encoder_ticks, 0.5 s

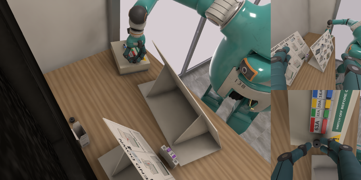R joints -41 73 47 126 84 -89 -138, 203 -509 86, 1 0 -100, -87 49 0, 20, tips 0 -19 145, 12 18 146, -12 18 147. L joints 69 49 -4 93 -60 91 -123, 452 117 413, -9 -91 -40, -100 10 0, 126, tips 0 75 145, 12 -74 147, -12 -74 147. Torso joints 470. Base. Camera 818 -150 739, -55 -30 -78, -55 83 7
1579,2880,2578,3482,3006,1032,482,20,0,-19,145,12,18,146,-12,18,147,2832,2606,1999,3105,1365,3088,644,126,0,75,145,12,-74,147,-12,-74,147,470,0,0,2048

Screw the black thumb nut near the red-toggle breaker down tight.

1597,2865,2562,3482,2990,1021,785,0,0,-8,142,12,8,144,-12,7,144,2832,2606,1999,3105,1364,3088,644,126,0,75,145,12,-74,147,-12,-74,147,470,0,0,2048
